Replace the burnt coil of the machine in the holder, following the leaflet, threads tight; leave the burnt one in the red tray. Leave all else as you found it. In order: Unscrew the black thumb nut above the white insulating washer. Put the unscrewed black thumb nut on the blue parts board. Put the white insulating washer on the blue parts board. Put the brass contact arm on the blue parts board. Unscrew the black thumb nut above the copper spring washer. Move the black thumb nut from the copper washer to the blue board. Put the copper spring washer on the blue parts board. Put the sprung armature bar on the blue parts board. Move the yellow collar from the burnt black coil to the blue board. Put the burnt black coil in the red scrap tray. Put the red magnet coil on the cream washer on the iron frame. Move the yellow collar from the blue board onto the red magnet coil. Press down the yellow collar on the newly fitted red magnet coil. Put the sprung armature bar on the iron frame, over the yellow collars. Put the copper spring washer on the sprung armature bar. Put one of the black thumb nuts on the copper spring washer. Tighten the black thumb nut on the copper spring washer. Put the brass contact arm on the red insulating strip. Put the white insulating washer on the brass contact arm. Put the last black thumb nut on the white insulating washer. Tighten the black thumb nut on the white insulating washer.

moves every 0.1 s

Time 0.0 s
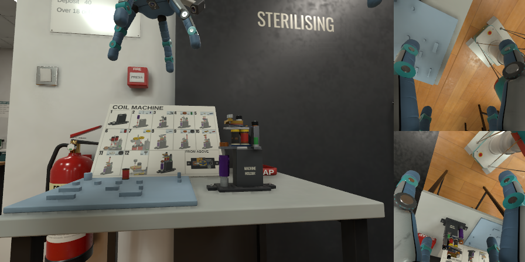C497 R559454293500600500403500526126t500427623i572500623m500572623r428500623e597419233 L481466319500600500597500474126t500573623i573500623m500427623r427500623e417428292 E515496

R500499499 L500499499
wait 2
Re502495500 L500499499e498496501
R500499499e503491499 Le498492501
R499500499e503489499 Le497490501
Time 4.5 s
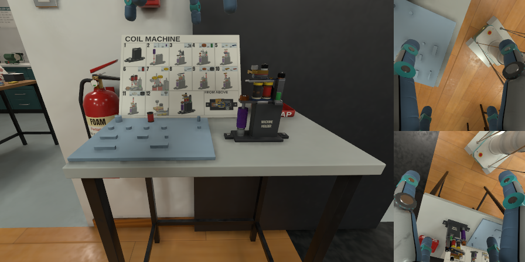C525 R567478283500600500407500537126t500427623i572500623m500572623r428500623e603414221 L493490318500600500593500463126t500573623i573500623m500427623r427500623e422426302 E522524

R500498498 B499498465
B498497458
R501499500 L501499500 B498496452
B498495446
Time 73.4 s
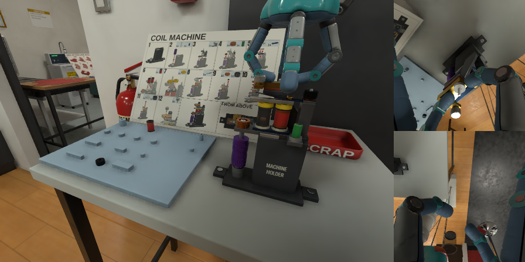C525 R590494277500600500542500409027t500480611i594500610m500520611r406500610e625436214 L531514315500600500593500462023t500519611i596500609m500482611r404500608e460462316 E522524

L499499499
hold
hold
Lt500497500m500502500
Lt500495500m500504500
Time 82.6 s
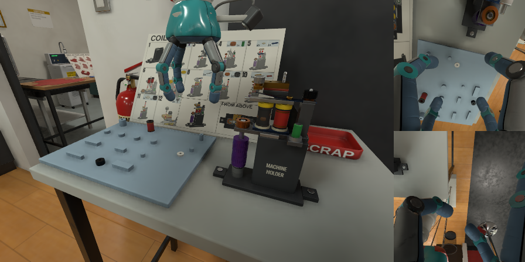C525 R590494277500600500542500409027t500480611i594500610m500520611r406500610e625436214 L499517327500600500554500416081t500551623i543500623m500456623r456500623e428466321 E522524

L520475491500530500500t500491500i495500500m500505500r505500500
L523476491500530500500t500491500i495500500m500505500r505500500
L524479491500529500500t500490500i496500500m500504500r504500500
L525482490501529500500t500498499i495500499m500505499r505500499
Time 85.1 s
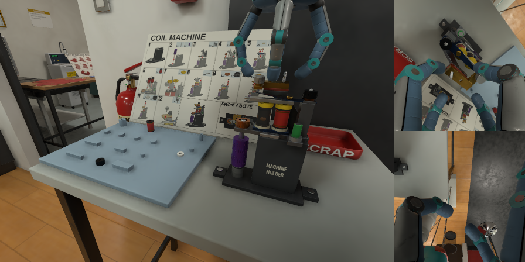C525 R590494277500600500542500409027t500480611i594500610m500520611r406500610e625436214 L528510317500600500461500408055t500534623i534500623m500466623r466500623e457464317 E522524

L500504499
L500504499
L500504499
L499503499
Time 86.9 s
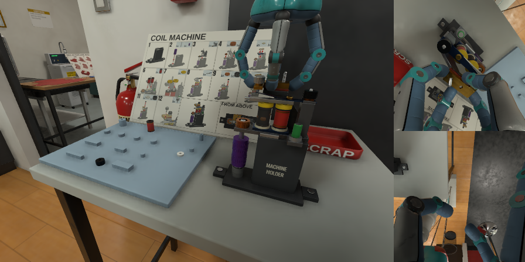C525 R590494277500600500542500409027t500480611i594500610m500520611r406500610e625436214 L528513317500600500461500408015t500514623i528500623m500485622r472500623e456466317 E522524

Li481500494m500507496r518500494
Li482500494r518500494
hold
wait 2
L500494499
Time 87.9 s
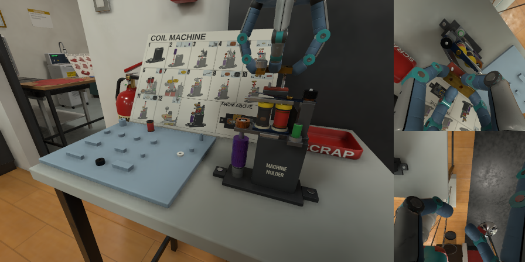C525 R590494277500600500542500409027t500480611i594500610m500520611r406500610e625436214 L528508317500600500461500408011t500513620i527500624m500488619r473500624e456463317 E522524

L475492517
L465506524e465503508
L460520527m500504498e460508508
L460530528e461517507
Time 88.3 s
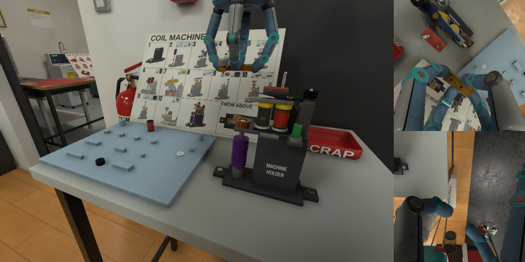C525 R590494277500600500542500409027t500480611i594500610m500520611r406500610e625436214 L516508325500600500462500408011t500513620i527500624m500488620r473500624e443464320 E522524

L461534527e464521505
L463538526t500498499e464520502
L466540524
L471542520
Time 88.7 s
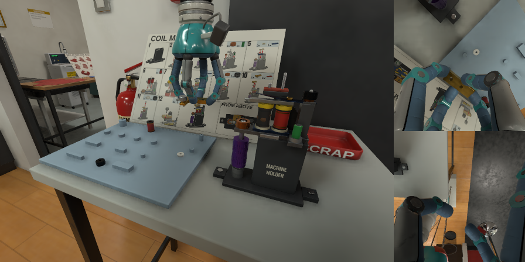C525 R590495277500600500542500409027t500480611i594500610m500520611r406500610e625436214 L497527339500600499461499408011t500513620i527500624m500488620r473500624e428473321 E522524

L477541515501499499500i482500493
L484537510
L491532505500500500500
L496525502
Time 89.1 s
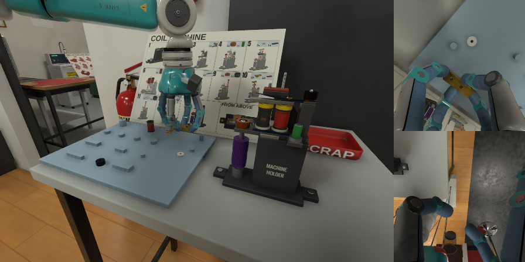C525 R590495277500600500542500409027t500480611i594500610m500520611r406500610e625436214 L490542344500600500462500407011t500513620i527500624m500488620r473500624e423482321 E522524

L499518500
L500509499
hold
hold
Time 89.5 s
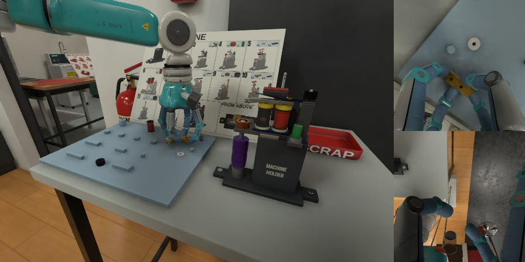C525 R590495277500600500542500409027t500480611i594500610m500520611r406500610e625436214 L490549344500600500462500408011t500513620i527500624m500488620r473500624e423484320 E522524

hold
Lr519500493
Lt500499500i483500494m500502499r517500494
Li484500495m500501500
L499500499t500500499i485500495r515500495
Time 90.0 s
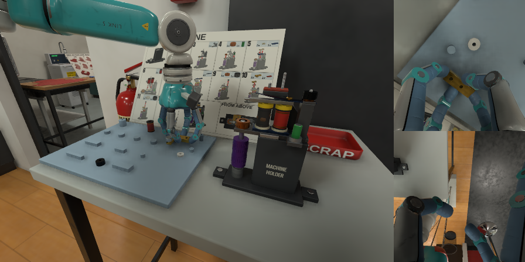C525 R590495277500600500542500409027t500480611i594500610m500520611r406500610e625436214 L490549344500600500462500408011t500513621i527500624m500488620r473500624e423484320 E522524

L499502500t500500499m499500500
L499503500
L500502499t500500501i486500495r514500495
L500502498i486500496
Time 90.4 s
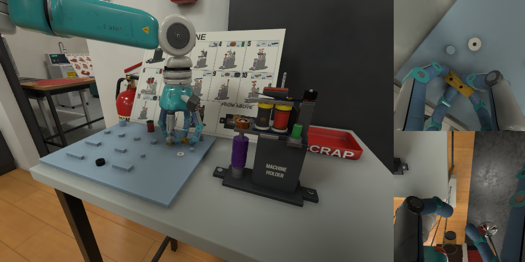C525 R590495277500600500542500409027t500480611i594500610m500520611r406500610e625436214 L489551344500600500462500408013t500514621i527500624m500487620r473500624e423485320 E522524

L500498499r513500496
hold
Lt500500499
hold
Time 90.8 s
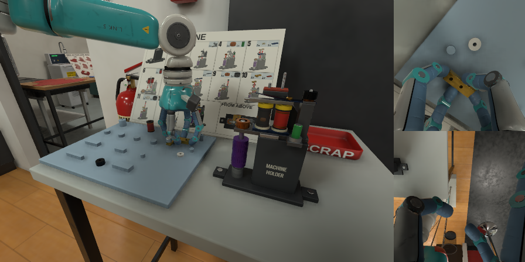C525 R590495277500600500542500409027t500480611i594500610m500520611r406500610e625436214 L490551344500600500462500408013t500514621i527500624m500487620r473500624e423485320 E522524

hold
hold
Li487500495
Lt500505501i492500497m500495501r509500497
Lt500514502i500500498m500486502r500500498
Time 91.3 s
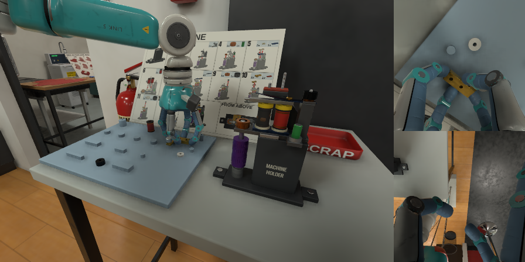C525 R590495277500600500542500409027t500480611i594500610m500520611r406500610e625436214 L490551344500600500462500408014t500515621i527500624m500486620r473500624e423485320 E522524

Lt500519503i506500499m500480503r494500499
L500499499i507500499m500483502r493500499
Lt500509501i507500500r493500500
Li503500500r497500500
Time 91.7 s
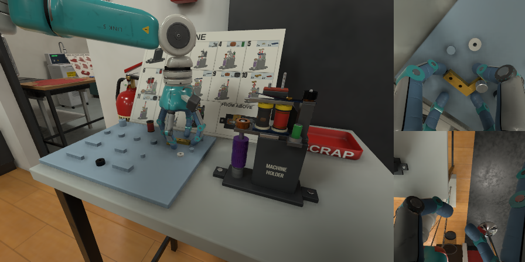C525 R590495277500600500542500409027t500480611i594500610m500520611r406500610e625436214 L490551344500600500462500408049t500532624i533500623m500469623r467500623e423485320 E522524

hold
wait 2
L499497499
L499492499
L500485499
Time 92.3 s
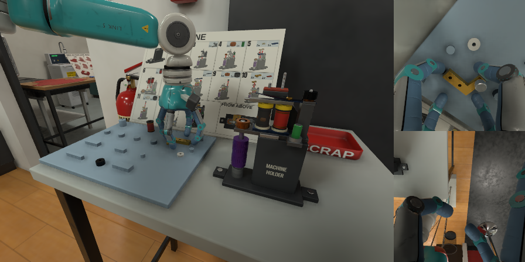C525 R590495277500600500542500409027t500480611i594500610m500520611r406500610e625436214 L489549344500600500462500408055t500535624i535500623m500466623r465500623e423484320 E522524

L501475498500504500500
L503464497500509500500
L507455494501513500500
L513450489501518500500
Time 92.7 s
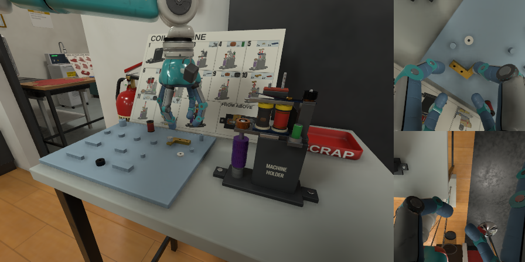C525 R590495277500600500542500409027t500480611i594500610m500520611r406500610e625436214 L491535343500600500451500413055t500535624i535500623m500466623r465500623e423477321 E522524

L521449482500523500500
L529451475500526500500
L535456471500528500500
L539463468500529500500
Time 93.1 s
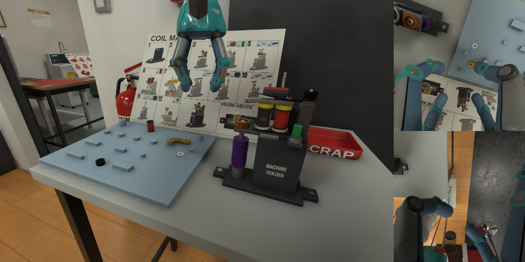C525 R590495277500600500542500409027t500480611i594500610m500520611r406500610e625436214 L503515333500600500422500437055t500535624i535500623m500466623r465500623e433468321 E522524

L543470464500529500500
L544477463500528500500
L544484463500526500500
L542491464500522500500
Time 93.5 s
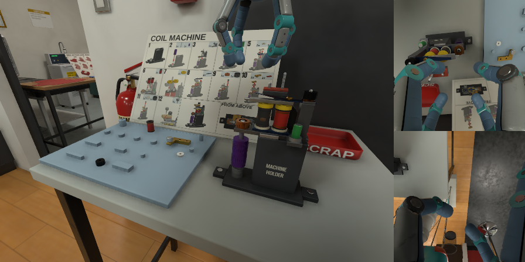C525 R590495277500600500542500409027t500480611i594500610m500520611r406500610e625436214 L523505318500600500403500475055t500535624i535500623m500466623r465500623e452463318 E522524

L537500469500517499500
L529507476500512499500
L518513484500507500500
L508515492500503500500
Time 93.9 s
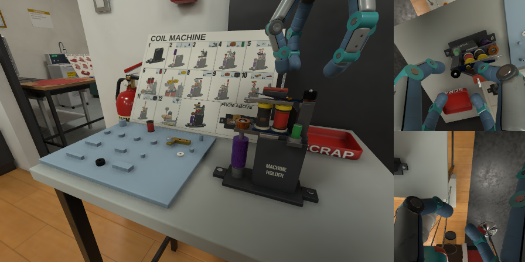C525 R590495277500600500542500409027t500480611i594500610m500520611r406500610e625436214 L536508307500600500400500495055t500535624i535500623m500466623r465500623e465464314 E522524

L502510497
hold
hold
hold
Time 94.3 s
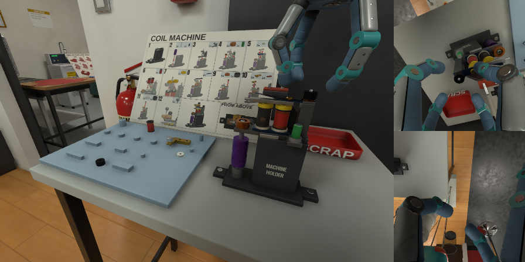C525 R590495277500600500542500409027t500480611i594500610m500520611r406500610e625436214 L536510307500600500400500496055t500535624i535500623m500466623r465500623e466465314 E522524

L500503500504505502500t500491500i492500500m500508500r508500500
L500508500508508505500t500487500i488500500m500512500r512500500
L500508498506506504500t500487499i488500500m500512500r512500500
L500506498t500493499m500506500r510500500
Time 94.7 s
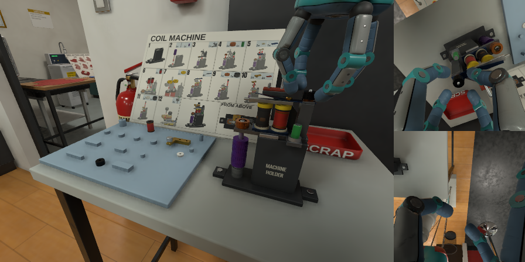C525 R590495277500600500542500409027t500480611i594500610m500520611r406500610e625436214 L536514307495600507400495504032t500522623i524500623m500476623r476500623e468465313 E522524

Lt500496500i495500500m500506500r505500500
Lt500498499i497500499m500503499r502500499
L500499499t500494498i492500497m500509497r506500497
Lt500498499i497500499m500503499r503500499
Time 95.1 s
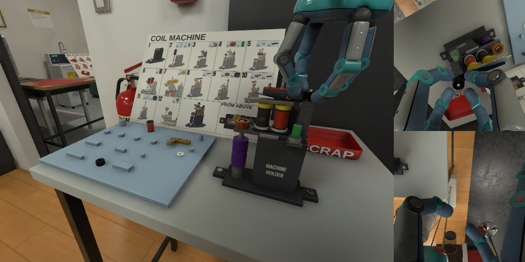C525 R590495277500600500542500409027t500480611i594500610m500520611r406500610e625436214 L536514307495600507400495503021t500517622i518500622m500483622r482500622e468466313 E522524

Lt500496499i494500498m500506498r507500498
Lt500497499i495500498m500505498r506500498
Lt500498502i499500502m500502502r501500502
Lt500499502i500500502r500500502
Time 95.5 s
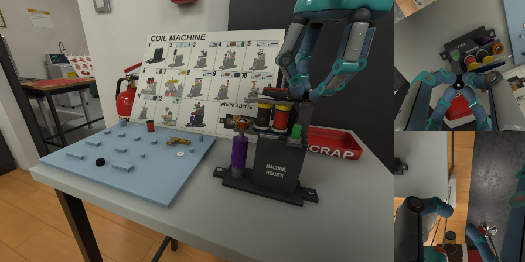C525 R590495277500600500542500409027t500480611i594500610m500520611r406500610e625436214 L536514307496600507400495503016t500515622i515500622m500485622r486500622e468466313 E522524

Lt500498501i505500502m500496502r500500502
Lt500497500m500496500r503500501
Lt500497499i496500499m500505498r503500499
Lt500493496i486500494m500514494r510500494
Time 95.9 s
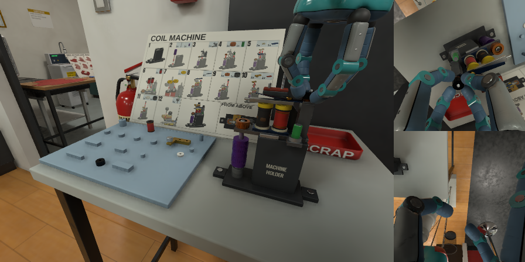C525 R590495277500600500542500409027t500480611i594500610m500520611r406500610e625436214 L536514307495600507400495503013t500512623i516500623m500485622r487500623e468466313 E522524

Lt500500501i496500500m500504500r502500500
Lt500500501i501500500m500499500r500500501
Lt500493497i492500496m500509495r509500496
Lt500486491i482500489m500519488r519500488
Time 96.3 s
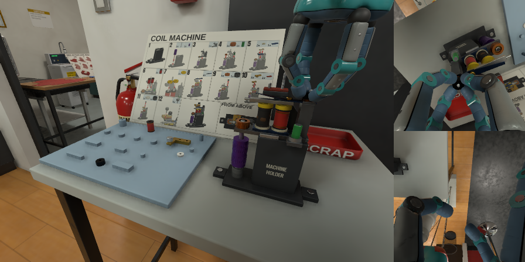C525 R590495277500600500542500409027t500480611i594500610m500520611r406500610e625436214 L536514307495600507400495503011t500511623i513500622m500487622r489500622e468466313 E522524

Lt500484489i479500487m500522486r522500485
Lt500486491r520500486
Lt500485491r521500486
Lm500522486
Li480500487
L500498499500495500500
L500498499501487499500
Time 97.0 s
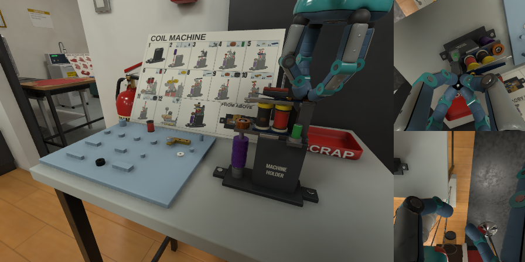C525 R590495277500600500542500409027t500480611i594500610m500520611r406500610e625436214 L536515307495600507400495500009t500510622i512500621m500488621r490500622e468466313 E522524

L500498499502474498500
L500498499502459497500
L500498499502449497500
L500498499502446496500
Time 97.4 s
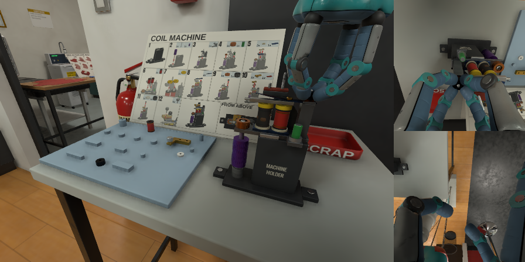C525 R590495277500600500542500409027t500480611i594500610m500520611r406500610e625436214 L536515307495600507410499456009t500510622i512500621m500488621r490500622e468465313 E522524

L500498499503446496500
L500498499503446497500
L500498499503447497500
L500498499503446496500
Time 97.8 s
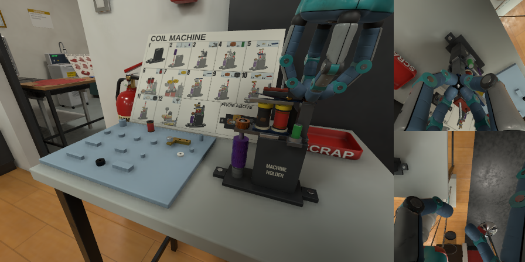C525 R590495277500600500542500409027t500480611i594500610m500520611r406500610e625436214 L536515307495600507480506402009t500510622i512500621m500488622r490500622e468464312 E522524

L500498499502446496500
L500498499502446496500
L500498500503446496500
L500498500503446497500
